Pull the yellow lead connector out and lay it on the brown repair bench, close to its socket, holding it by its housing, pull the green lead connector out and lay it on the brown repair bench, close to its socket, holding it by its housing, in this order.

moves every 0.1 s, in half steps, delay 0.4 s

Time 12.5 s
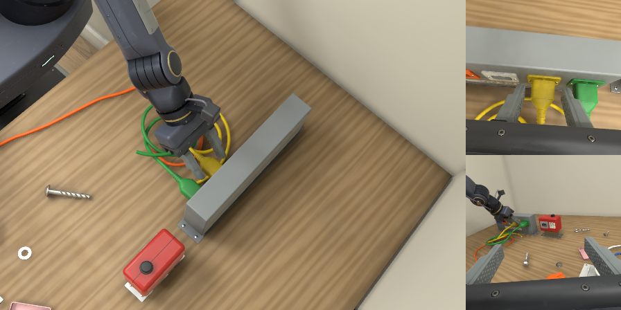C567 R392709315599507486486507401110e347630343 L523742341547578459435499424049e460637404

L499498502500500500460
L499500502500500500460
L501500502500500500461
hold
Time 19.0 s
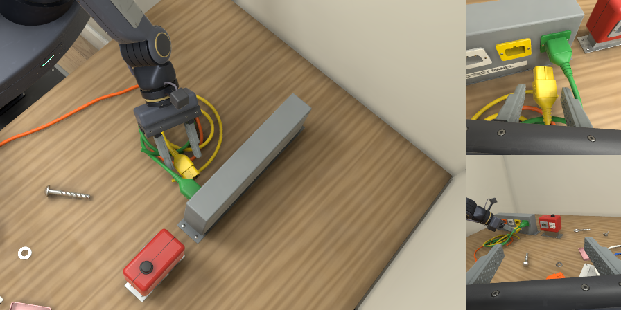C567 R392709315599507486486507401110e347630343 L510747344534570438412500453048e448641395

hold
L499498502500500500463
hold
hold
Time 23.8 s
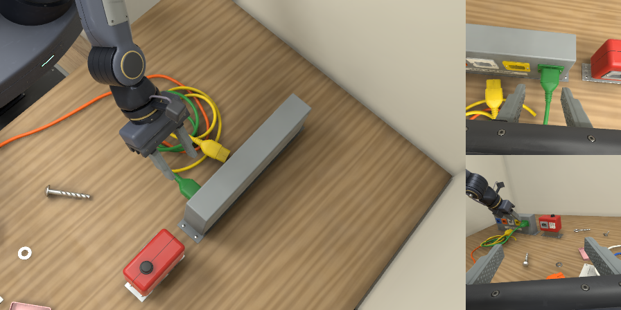C567 R392709315599507486486507401110e347630343 L508733336548578459435500424048e461632414

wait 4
L501498504
hold
hold
hold
L510516493
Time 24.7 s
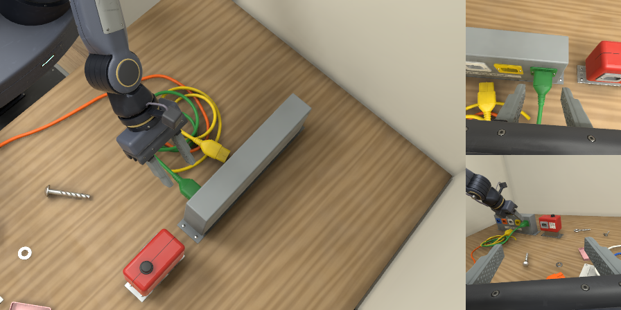C567 R392709315599507486486507401110e347630343 L508733334548577458435500424048e460633411

L519534484
L521540483
L519532483
L515522490
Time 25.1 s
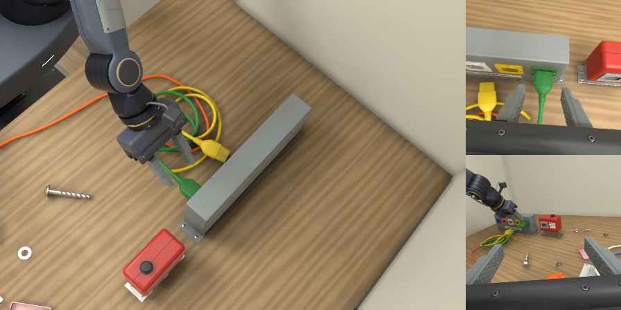C567 R392709315599507486486507401110e347630343 L508733334548577458435500424048e460633411

L509512496
L504504499
hold
hold
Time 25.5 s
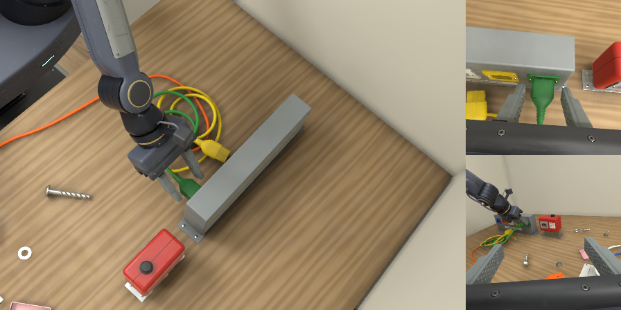C567 R392709315599507486486507401110e347630343 L513741330548577459435500424048e461638403

L499498502499500502460
L499500502499500502460
L501500502500500500460
hold
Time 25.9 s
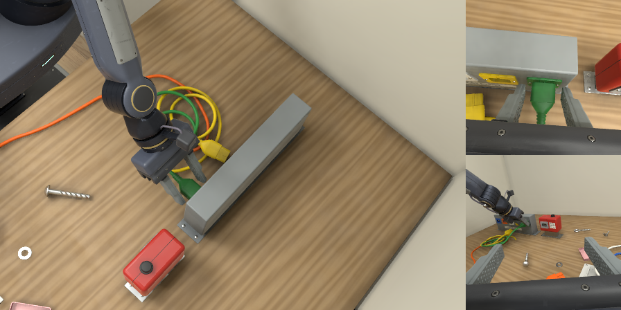C567 R392709315599507486486507401110e347630343 L514743329548577459435500424048e462640401

hold
L499498502498500499462
hold
hold
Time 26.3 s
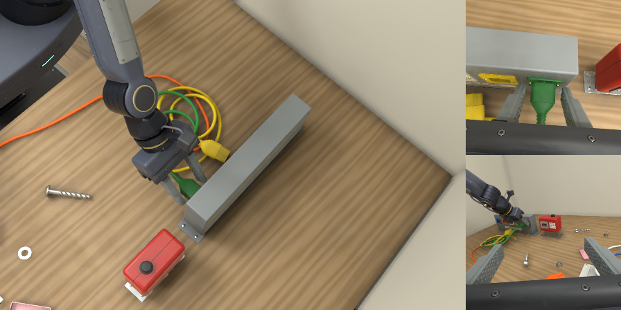C567 R392709315599507486486507401110e347630343 L514743329548577459435500424046e462640401

hold
hold
hold
hold
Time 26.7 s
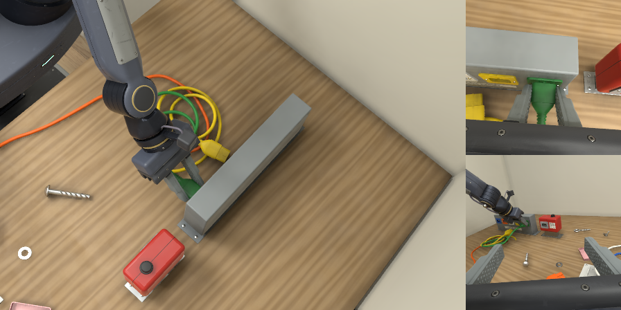C567 R392709315599507486486507401110e347630343 L514743329548577458435500424031e462640401

hold
L494498507
L489498511
L478498521
L464498532
L459498536e455486504
L467498530e463490504
L487500517e483496502
L498502508e498498499
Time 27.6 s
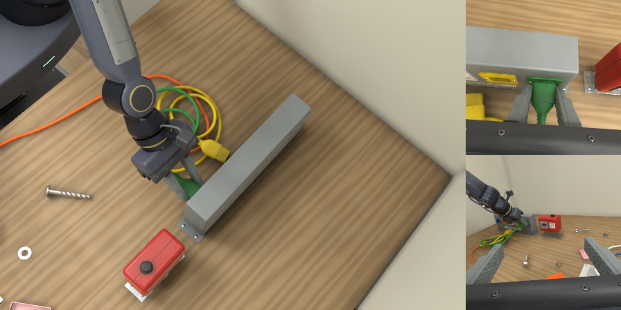C567 R392709315599507486486507401110e347630343 L513743330549577458435500424031e459639400

Le502500501
Le500500500
hold
hold
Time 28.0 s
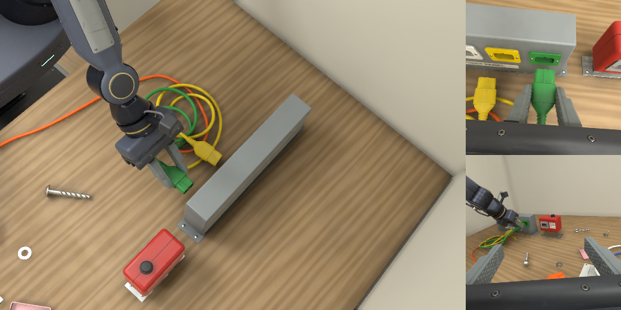C567 R392709316599507486486507401110e347630343 L507742335548577458435499424031e450637401

L502500509502514501500
L503502518504528501500
L506504524503536503500e465506484
L504504524501538502500e461512477
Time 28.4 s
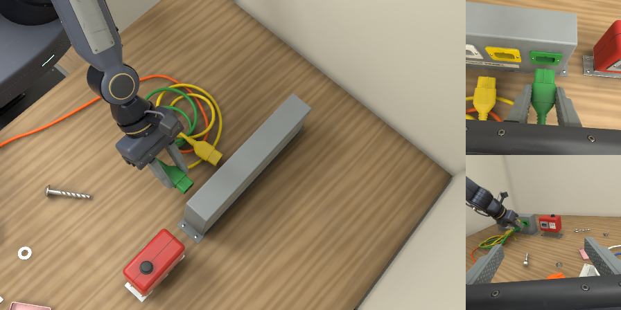C567 R392709315599507486486507401110e347630343 L507743335548577458435499424031e450637401

L499508525502538501500e495508488
L501512525502538501500
L497518520502538501500
L490524512502540501500
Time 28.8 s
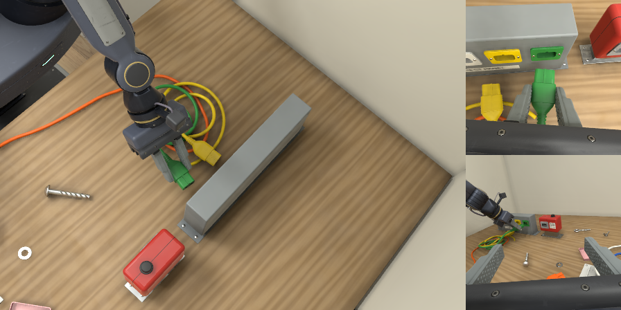C567 R392709316599507486486507401110e347630343 L507744338537579451420500440031e448637400

L482526499502536501500
L478524490504532501500
L473522478504520501500e501520475
L469522469504510501500e485522471
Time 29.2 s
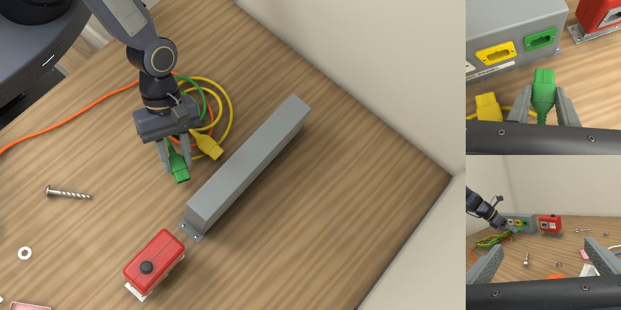C567 R392709316599507486486507401110e347630343 L507747342522580443406500465031e450639398

L468520460504504501500
L471516461504500501500
L476512468504500501500
L482508474
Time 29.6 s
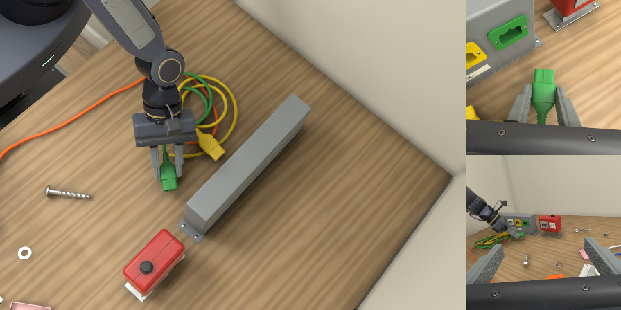C567 R392709315599507486486507401110e347630343 L502753339510581443401500483031e454642395

L488506482502500501500
L491506489
L495504496
hold
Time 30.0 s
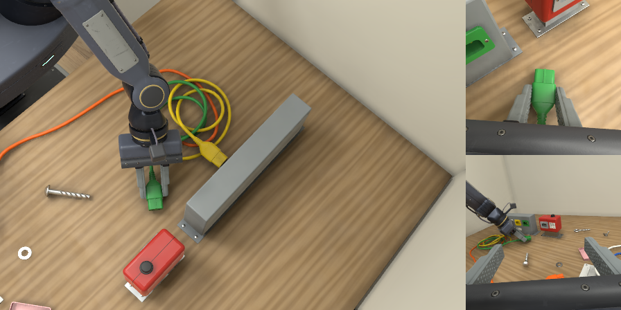C567 R392709315599507486486507401110e347630343 L496757331509583445401500484031e450646389

hold
L499500502500500500517
hold
hold
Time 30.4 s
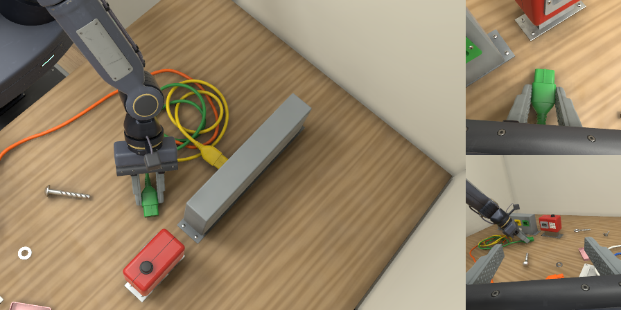C567 R392709315599507486486507401110e347630343 L494758328509584446401500484031e449648388

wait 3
L500490506
L499476510
L497456518498498499500e480472526
L495432532496492499500e469456543
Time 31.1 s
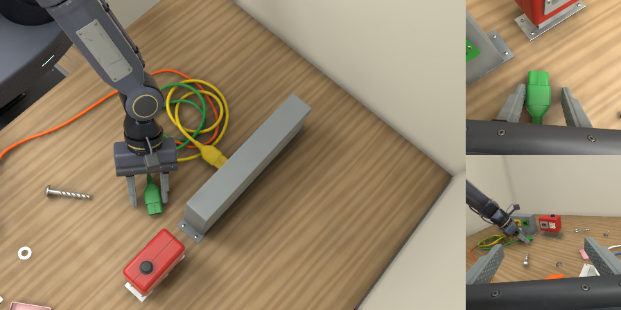C567 R392709315599507486486507401110e347630343 L494758328509584446401500484048e449648388

L495420540494486498513e465448559
L498420543492480498500e463448566
L498426543492478498526
L496432543492480498500
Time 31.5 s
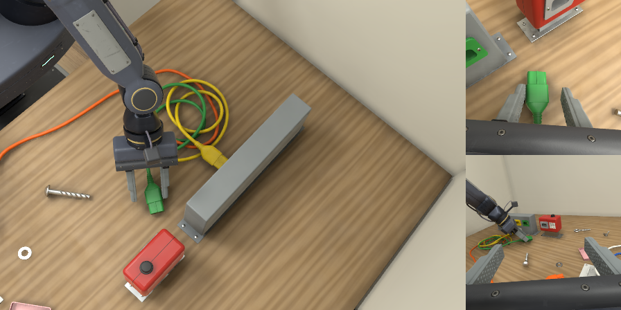C567 R392709315599507486486507401110e347630343 L494753330509583446401500484048e447644391

L498444539494484498530
L498458531496486499500
L499474520
L499490510498496499500
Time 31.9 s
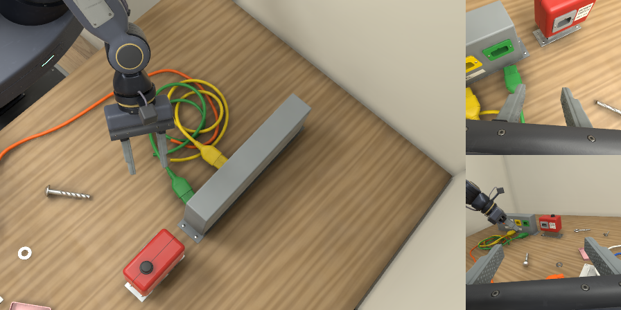C567 R392709315599507486486507401110e347630343 L493736339518580443404500471050e439633405

hold
L501500502500500500500
hold
hold
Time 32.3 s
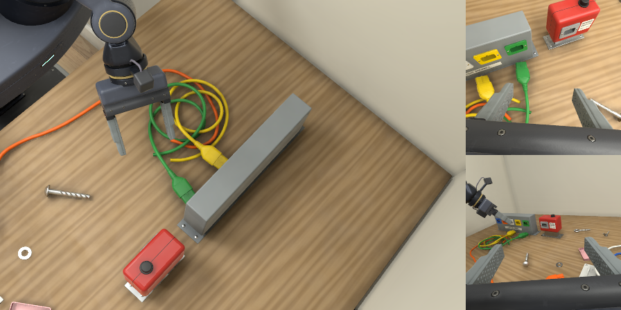C567 R392709316599507486486507401110e347630343 L493726345524578442408500461080e433628415

hold
hold
hold
hold
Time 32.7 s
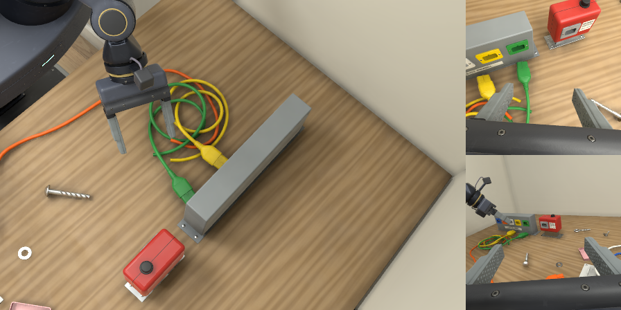C567 R392709315599507486486507401110e347630343 L493726345525578442408500461080e433628415

hold
hold
hold
hold
